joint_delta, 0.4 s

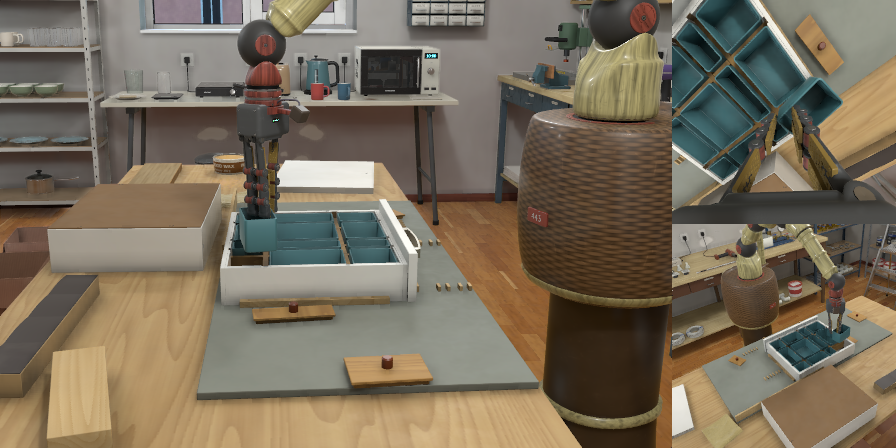R joints 8 40 27 66 1 46 46, 726 -98 172, 0 1 -100, 82 57 1, 25. Torso joints 364. Base. Camera 1141 1201 509, -38 -89 -27, -92 39 0

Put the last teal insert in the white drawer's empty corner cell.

R512535490468498506571475 B500500500
